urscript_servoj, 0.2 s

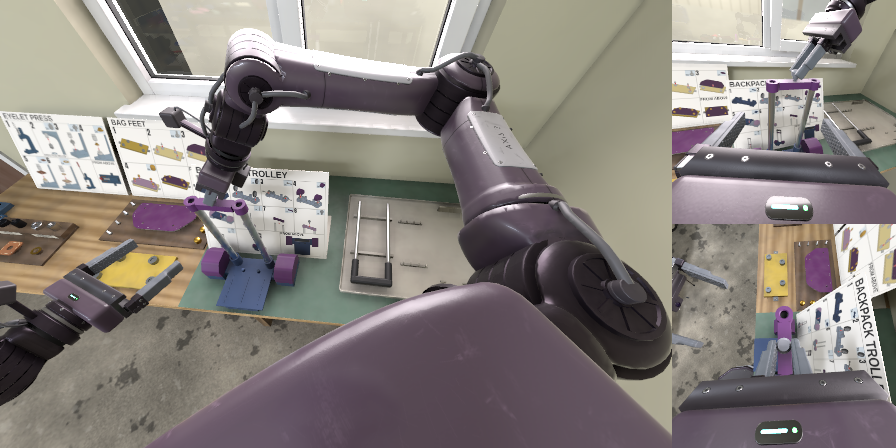R joints 98 32 -84 102 -64 0 -76, 535 28 358, 31 48 -82, 85 -53 0, 20. L joints 37 95 -65 130 7 16 -110, 465 169 327, 58 -78 -22, -80 -60 0, 110. Torso joints 759. Base. Head -30 54. Camera 118 -35 710, 50 -30 -81, -50 -87 0
servoj([1.7096, 0.5661, -1.4697, 1.7801, -1.1230, 0.0075, -1.3209]) # right
rq_move(208) # right
servoj([0.6394, 1.6520, -1.1398, 2.2704, 0.1189, 0.2741, -1.9173]) # left
rq_move(0) # left
set_torso([0.759])
set_base([0.000, 0.000, 0.0000])
set_head([-0.5253, 0.9436])

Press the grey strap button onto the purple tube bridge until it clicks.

servoj([1.7048, 0.5674, -1.4719, 1.7838, -1.1189, 0.0017, -1.3211]) # right
rq_move(254) # right
set_base([0.000, 0.000, 0.0004])
set_head([-0.5234, 0.9435])
